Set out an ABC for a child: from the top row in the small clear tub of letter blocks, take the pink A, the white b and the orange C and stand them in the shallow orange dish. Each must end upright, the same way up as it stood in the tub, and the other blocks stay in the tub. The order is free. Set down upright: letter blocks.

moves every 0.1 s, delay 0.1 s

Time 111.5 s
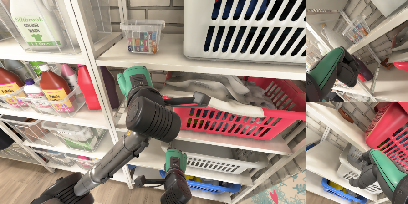C540 R518638318506594534517466592036t514512624i515582625m506544574r490540566l478539560e565608212 L490560332483578560520562425000t521456580i517452625m506456575r490460566l478462560e447599273

L495540500490505498500e481510475
L494540501491505498500e480508475
L494537501492504499500e481506478
L497522500e488502487
L499508499
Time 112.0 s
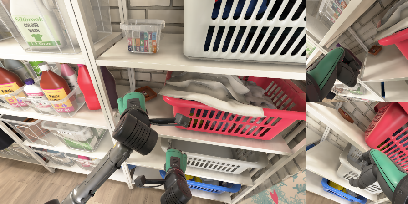C540 R518637318506594534517466592036t514512624i515582625m506544574r490540566l478539560e565608212 L488582332491588546515547413000t521456580i517452625m506456575r490460566l478462560e436605259

hold
L501499500
hold
hold
hold
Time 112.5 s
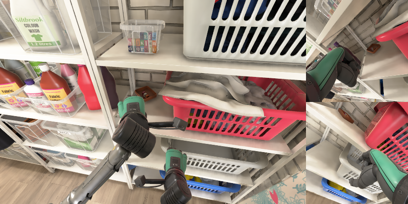C540 R518638318506594534517466592036t514512624i515582625m506544574r490540566l478539560e565608212 L488584332492589545515546412000t521456580i517452625m506456575r490460566l478462560e435605258

hold
hold
hold
hold
hold
